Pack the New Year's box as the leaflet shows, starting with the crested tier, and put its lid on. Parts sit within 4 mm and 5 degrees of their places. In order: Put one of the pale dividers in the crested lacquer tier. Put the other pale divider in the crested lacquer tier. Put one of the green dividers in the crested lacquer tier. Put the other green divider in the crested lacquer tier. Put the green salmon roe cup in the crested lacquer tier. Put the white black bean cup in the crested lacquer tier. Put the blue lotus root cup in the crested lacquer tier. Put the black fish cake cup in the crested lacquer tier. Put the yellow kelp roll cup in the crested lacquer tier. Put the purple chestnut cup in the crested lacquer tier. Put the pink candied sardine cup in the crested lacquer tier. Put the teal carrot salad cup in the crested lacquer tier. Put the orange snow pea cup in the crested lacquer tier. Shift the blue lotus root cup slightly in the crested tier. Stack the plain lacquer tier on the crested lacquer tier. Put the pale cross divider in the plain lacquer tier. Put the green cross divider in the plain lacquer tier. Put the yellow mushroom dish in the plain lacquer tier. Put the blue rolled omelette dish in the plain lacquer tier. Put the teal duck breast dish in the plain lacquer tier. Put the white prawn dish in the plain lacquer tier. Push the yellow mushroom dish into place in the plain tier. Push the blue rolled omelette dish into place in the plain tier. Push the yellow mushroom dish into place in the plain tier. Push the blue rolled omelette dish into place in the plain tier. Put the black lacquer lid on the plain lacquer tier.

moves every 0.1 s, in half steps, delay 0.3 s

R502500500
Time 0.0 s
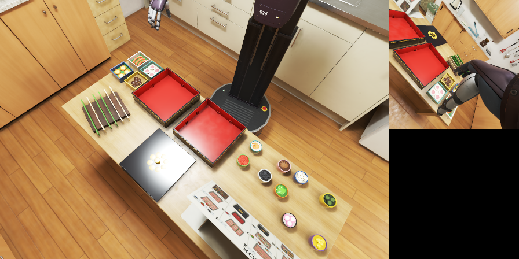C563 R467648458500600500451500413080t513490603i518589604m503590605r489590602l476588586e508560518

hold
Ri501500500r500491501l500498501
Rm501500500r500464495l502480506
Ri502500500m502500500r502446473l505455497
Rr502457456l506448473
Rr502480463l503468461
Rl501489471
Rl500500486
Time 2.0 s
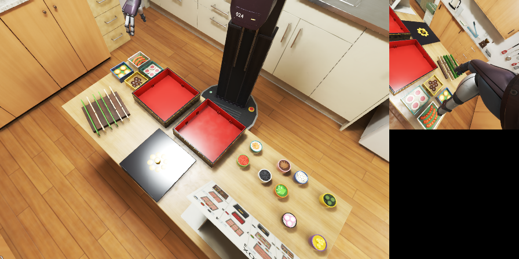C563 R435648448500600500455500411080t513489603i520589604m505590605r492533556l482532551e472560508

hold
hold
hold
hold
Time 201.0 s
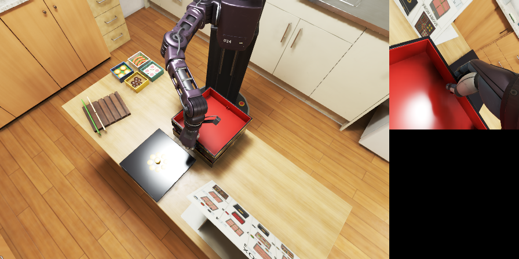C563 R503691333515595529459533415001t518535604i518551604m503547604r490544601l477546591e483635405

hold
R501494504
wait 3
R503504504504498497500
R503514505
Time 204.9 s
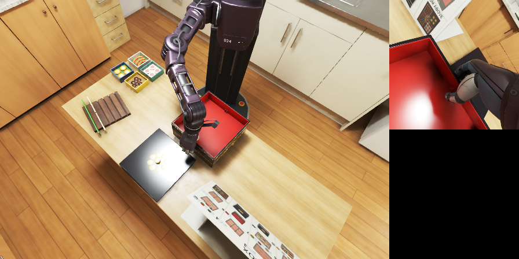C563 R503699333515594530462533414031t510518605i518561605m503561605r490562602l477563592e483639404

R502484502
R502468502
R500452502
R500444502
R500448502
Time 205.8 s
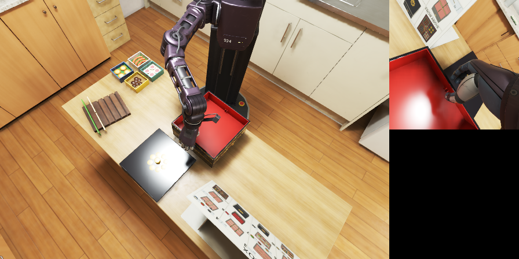C563 R503687333515594530462533414031t510518605i518561605m503561605r490562602l477563592e483633405

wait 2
Rt500497500i500504501m500501501r500499500
Rt501489501i501513502m500508502r500490496l501495499
Rt502479500i501521500m501518501r501478482l504481491
Rt502476499i502520499m502524500r502475465l506469474
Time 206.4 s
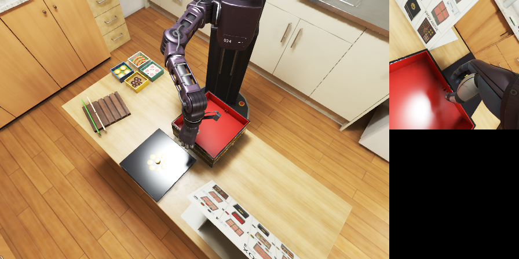C563 R503685333515594530462533414032t510517605i518562606m503562605r490561602l477563592e483632405

Rt502482498i501515498m502520499r501484462l504476462
Ri501508498r501494474l502490468
Rr500499488l500500486
Rr500500496l501500497
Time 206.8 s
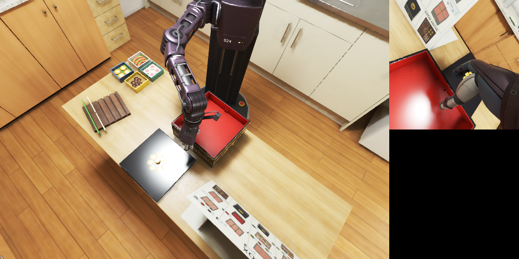C563 R503685333515594530462533414080t512493604i520586605m505585606r491534568l482533567e483632405

R498498502t500504501i500495500m500495499r500500498l500500498
R484500510498502500500t500511501i500488500m500488499
R465500517496506503500t500514501l500501498
R439502529495508503500t500512500m500488500e443484532
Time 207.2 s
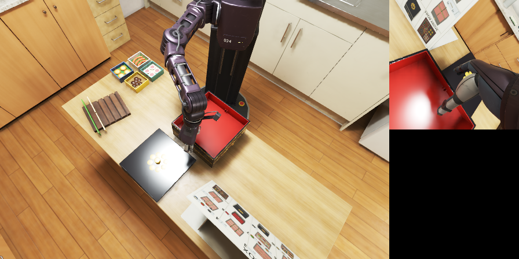C563 R503685333515594530462533414080t513491604i520586605m505588606r491534557l483532552e483632405

R420504537493510504500t500511499i500492499m500488500e429486543
R407504546491512504500t500512500i500488500m500488500e419494553
R401504547491514506500t500513500i500487500m500488500e424496558
R401504545491514506500t500511500i500488500m500488500e432498559
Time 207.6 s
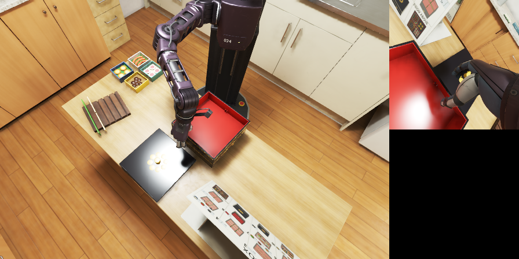C563 R491686338515596526457529415054t513506604i520574605m505573605r492534556l482533550e472630411

R401506547493514506500t500510500i500490500m500489500e439500560
R401506547493514506500t500502500i500495500m500495500
R399506547491514508500t500503500i500496500m500496500
R399504545491514508500
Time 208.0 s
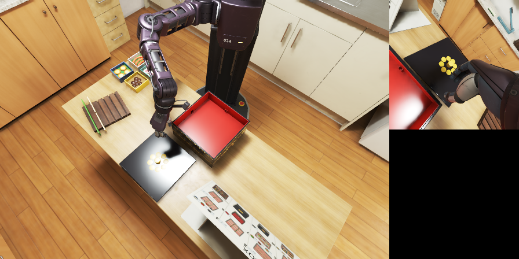C563 R470688347513598518448522418025t513520604i520558605m505558605r492534556l482533550e457630423

R401504545493514507500t501515496i499492498m500493498r500500498l500500499
R401506545493514507500t500505499i500497499m500498499r500500499l500499500e467506556
R401506547491514508500t501514496i499493498m500494498r500500498l500500499
R403504546491514508500t499494502i501504501m500503501r500500501l500500501
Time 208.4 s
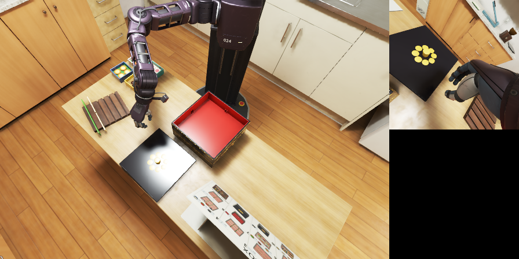C563 R448689356510599511439515422015t513525604i520553605m505553605r492534555l482533550e446632436

R401504545493514507500
R401506545494514509500
R401506545494514509500
R403506544494514509500e489508535
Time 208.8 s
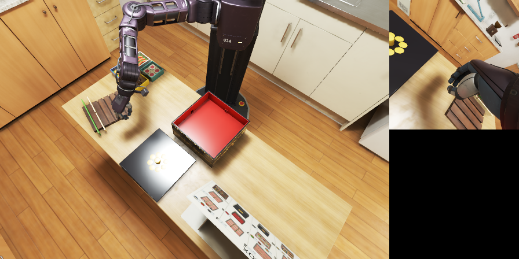C563 R427690365506600504431507428011t513528604i520552605m505552604r492533555l482533550e440634447

R401506545494514509500
R403506544494514509500
R408512541494512509500
R418520537493512507500
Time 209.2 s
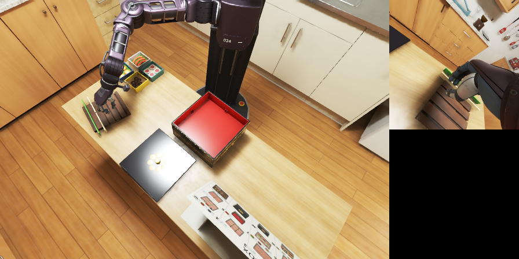C563 R405692374500600500423499436017t512524605i520554605m505554605r492534556l482533550e438637455

R427528533495510507500
R451532522497508507500
R474532512
R491520506
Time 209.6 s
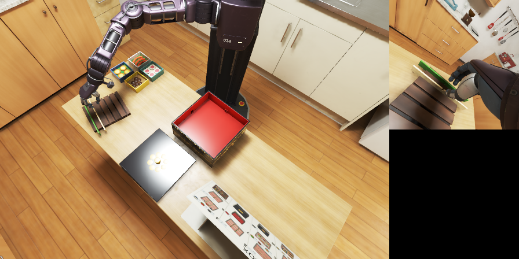C563 R386696381495600496419493442017t512524605i520554605m505554605r492534556l482533550e437641457

hold
hold
hold
hold
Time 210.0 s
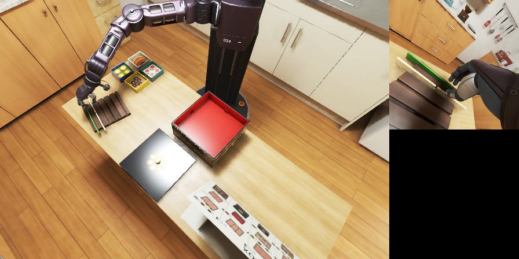C563 R382701383493600495418491444017t512524605i520554605m505554605r492534556l482533550e437643456

R504512499
R504524497
R504536497
R504538499
R504536499
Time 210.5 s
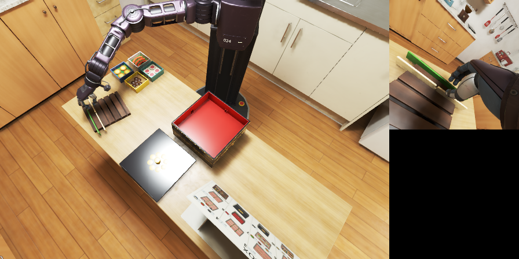C563 R383704382493600495418491444017t512524605i520554605m505554605r492534556l482533550e437644455

R504528499498500500500
R502516502e503500493
Re501498494
hold
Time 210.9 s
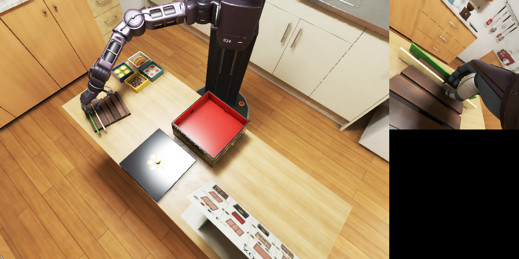C563 R383711382493600495418491444017t512524605i520554605m505554605r492534556l482533550e438647453

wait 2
Rt500506500i500496500m500496500
hold
Rt500506500i500495500m500496500
Rt500505500i500495500m500496500
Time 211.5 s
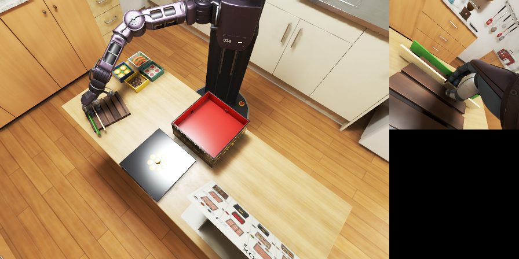C563 R383712382493600495418491444016t512524605i520554605m505554605r492534556l482533550e438647452

Rt500505500i500495500m500496500
Rt500505500i500495500m500496500
Rt500501500i500495500m500495500
Rt501504498i499498499m500499499
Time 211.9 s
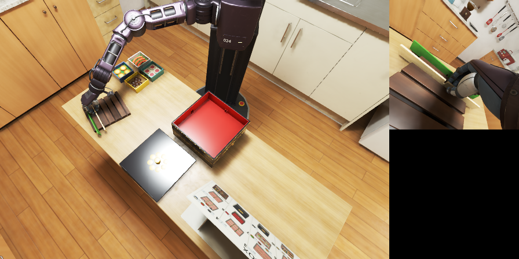C563 R383712382493600495418491444004t512532605i520548605m505548605r492534556l482533550e438647452

Rt501509497i498498499m500499499r500500498l500500498
Rl501500498
R502488502i499497499m500497499r500500497
R502468502l501500498
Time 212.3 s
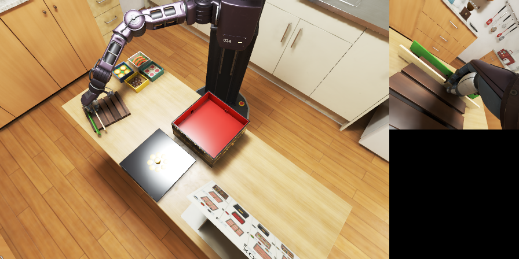C563 R383712382493600495418491444001t512532605i520545606m505546605r492534556l482533550e438647452

R510448498
R525432493i499495498r500500498l500500498
R549430482
R576444470
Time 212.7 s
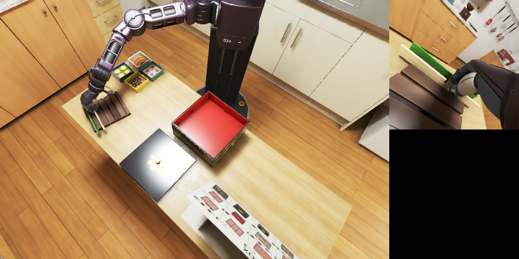C563 R383708382493600495418491444000t512534605i520547606m506547605r492533553l483533548e437644454

R592460463500502500500
R600470459i500497499r500501499l500501499e505478487
R602476459e508480478
R600478461e510480469
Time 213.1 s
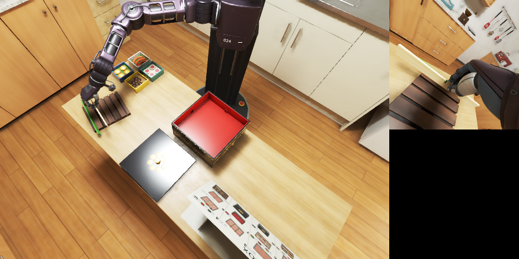C563 R394696378493600494418491444000t512533605i520546605m506547605r492533551l482533546e437640457

R602480461
R603478463
R605478466
R604478470500502500500e522478457
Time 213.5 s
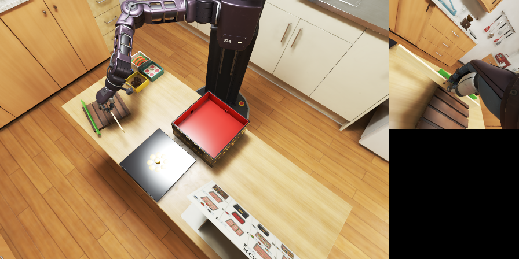C563 R415691369492600494417491445000t512533605i520546606m506547605r492534550l482534545e439635451

R607480474e525476454
R608480478e529470453
R609478482e537456452
R608478488e545446452
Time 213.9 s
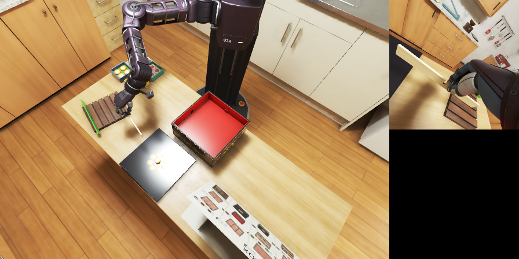C563 R437686362492600494417490446000t512533605i520546606m506547605r492534550l482534545e443631442

R609478492e553440452
R609480496e564434452
R610480498500502498500e575428456
R611480502e585430458
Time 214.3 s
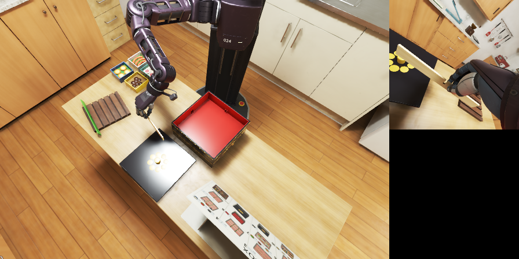C563 R459682359492600494417490446000t512533605i520546606m506547605r492534550l482534545e453621431

R611480504e588438463
R611480502502500500500e591448467
R609482502t501507498m499496498r500501499e596454470
R607484503e590468473
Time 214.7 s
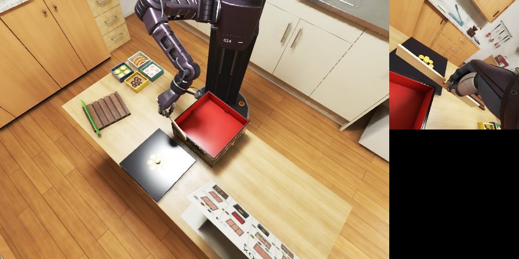C563 R482679359493600494416490446000t512533605i520546606m506547605r492534550l482534545e470607423

R602490501500502500500e576486474
R594502501e566502472
R574516503e552510475
R549526502
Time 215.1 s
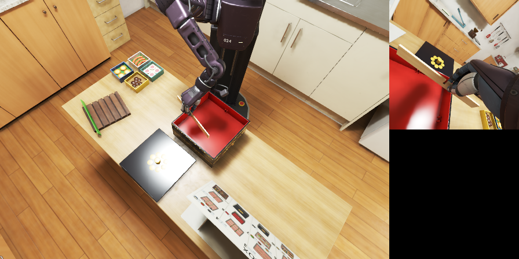C563 R504675359492600495416491447000t512533605i520546605m505546605r492535550l482534545e489600417

R525524501
hold
R502502502
hold
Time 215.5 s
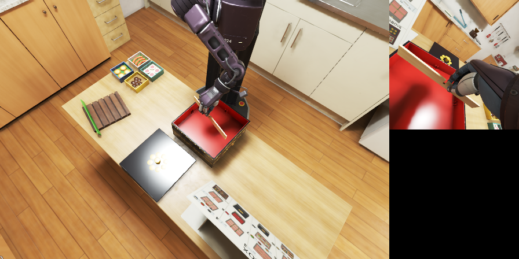C563 R518680360492600495416491447000t512533605i520546605m505546605r492535549l482534545e497602413

hold
R502512502498498498500
R500526500496496499500
R498532500498488500500
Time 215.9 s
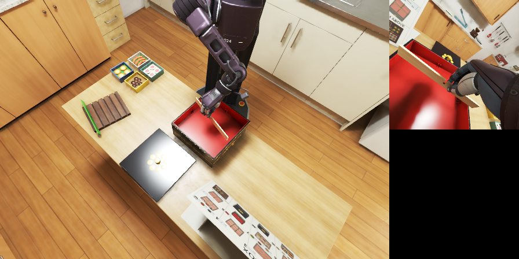C563 R518680360493600495416491447000t512533605i520546605m505546605r492535549l482534545e497603412

R498530498500480500500
R498528500500474500500
R500526500500474500500
R500522500500478500500e473518497
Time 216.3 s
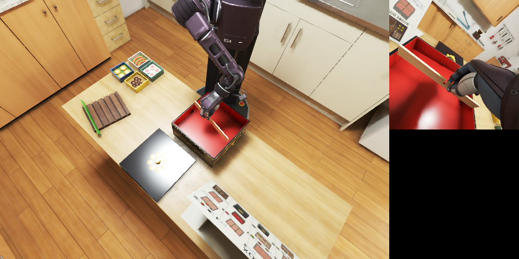C563 R517686359494600493420491441000t512533605i520546606m505546605r492535549l482534545e495605411

R498516500500484500500e473520497
Re484512499
hold
hold
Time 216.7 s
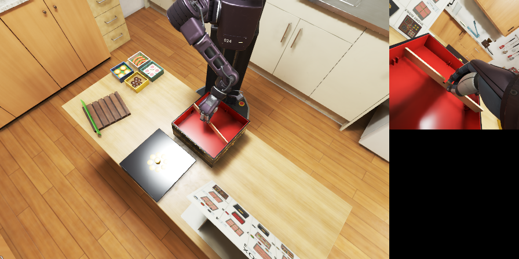C563 R517691359495600492431491429000t514533605i521547606m505545605r492535549l482534545e491609410

hold
Rt499507497i498495498m500499499
R502500502498498498500
R502498502497498496500
R500498502497500495500
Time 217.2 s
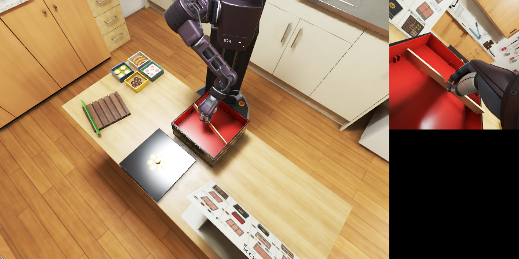C563 R517691359495600492431491428000t513533605i521547606m505545605r492535549l482534545e490609410

R500498502497500495500
R500498502497500495500
R500498502497500495500
R500498502497500495500t498507498
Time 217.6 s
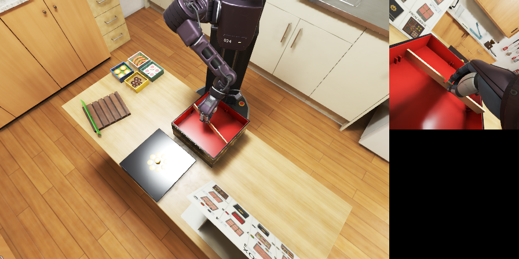C563 R517691359498599490431492428000t513533604i520547606m505546604r492535549l482534545e488609411

R502498502495500495500
R502496502495500495500
R502498502497500495500
R500498500497500495500
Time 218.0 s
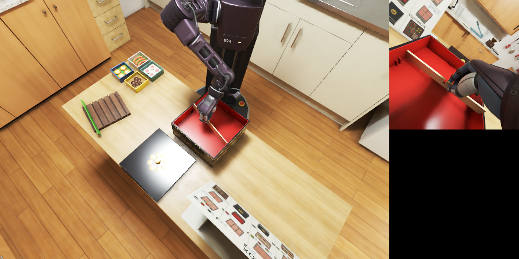C563 R517691359502599488431493428001t512533604i520547606m505546604r492535549l482534545e486609412

R500498500497500495500
R502498502497500495500
R502498502497500495500
R502498502497498496500
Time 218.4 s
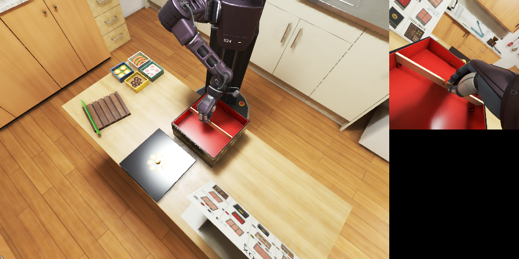C563 R517690358506599485431493428000t511533605i519546605m505547605r492535549l482534545e484610413

R503498504500494500500t501507498i500497499m500496499
R503500504500492502500
R505500503500490502500
R505502503500490502500e484510501
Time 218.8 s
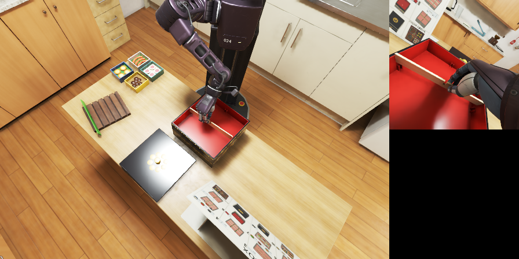C563 R517690358509598484431495428000t511533605i519546605m505547605r492535549l482534545e482610413

R503500504500490502500
R503500504500490502500e484512501
R504500501500490502500
hold
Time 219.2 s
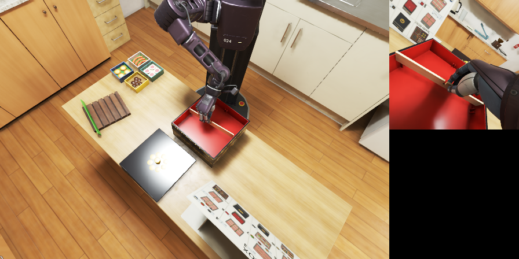C563 R517691359509598485437494423000t511533605i520546605m505547605r492535549l482534545e480611413

R502500502
hold
hold
R502498502502498500500
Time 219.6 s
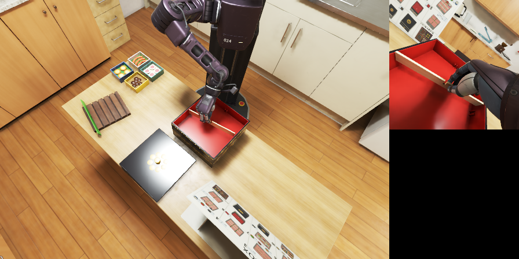C563 R517691359509599486441494420000t511533605i520546605m505547605r492535549l482534545e478612414

R504498501504498501500
R504498499506500501500t502507498
R504498499507500503500
R504498499504500501500
R502498500504502501500
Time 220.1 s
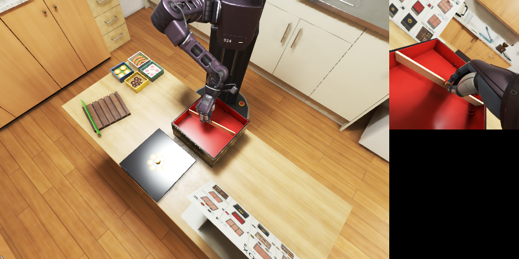C563 R517691359509599488441495419000t511533605i520546605m505547605r492535549l482534545e479612414

R502498502502506502500
R502500502500508502500
R502500502500508500500
R502500502500508500500
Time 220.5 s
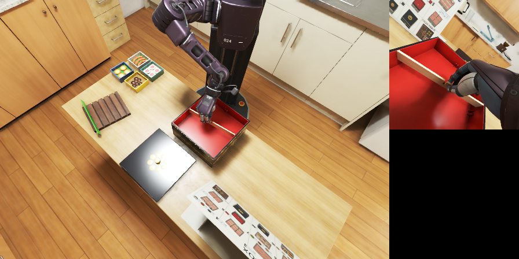C563 R517691359508599492440498420000t512533605i520546605m505546605r492535549l482534545e480612413

R502500502500508500500
R502500502500510500500
R502500502498510500500
R503502504498508500500
